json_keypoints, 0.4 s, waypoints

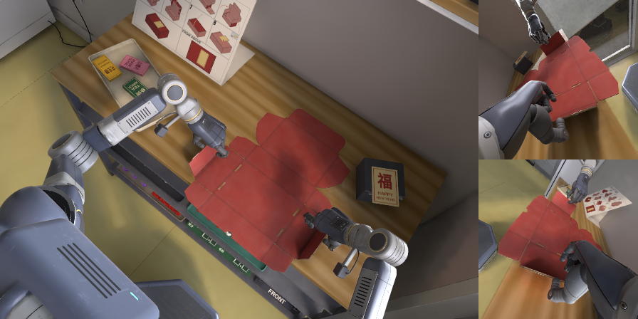R 522 -192 878, 0 4 -100, 15 99 4, 24, tips 16 21 105, 16 76 108, 6 44 74, -10 40 66, -21 39 59. L 513 194 878, 1 -4 -100, -20 98 -4, 23, tips 16 -21 105, 16 -76 108, 6 -44 74, -10 -40 66, -21 -39 59. Base. Camera 121 -151 1889, 38 23 -89, 65 -76 8
{"right": {"points": [522.0, -196.6, 997.9, 519.0, -213.5, 877.1, 525.4, -170.4, 878.8], "thumb": [16.4, 21.0, 105.1], "index": [16.1, 75.6, 108.0], "middle": [6.3, 43.8, 74.5], "ring": [-9.6, 40.4, 65.9], "little": [-21.2, 39.1, 59.3]}, "left": {"points": [511.2, 198.5, 997.8, 508.7, 214.9, 877.0, 517.2, 172.6, 878.8], "thumb": [16.2, -21.4, 104.9], "index": [16.1, -75.6, 108.0], "middle": [6.3, -43.6, 74.1], "ring": [-9.7, -39.8, 66.4], "little": [-21.3, -39.0, 59.4]}, "base": [0.0, 0.0, 0.000]}

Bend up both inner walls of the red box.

{"right": {"points": [588.4, -198.7, 991.1, 584.6, -217.0, 870.2, 591.7, -169.9, 872.3], "thumb": [16.6, 17.5, 106.5], "index": [15.9, 76.0, 107.3], "middle": [6.3, 43.8, 74.6], "little": [-20.9, 39.1, 59.1]}, "left": {"points": [564.3, 207.2, 993.4, 560.7, 225.3, 872.5, 570.0, 178.5, 874.6], "thumb": [16.5, -17.5, 106.8], "index": [16.1, -76.3, 107.8], "middle": [6.3, -43.6, 74.5], "ring": [-9.7, -39.8, 66.5], "little": [-20.9, -39.1, 59.0]}, "base": [-0.1, -0.2, 0.000]}
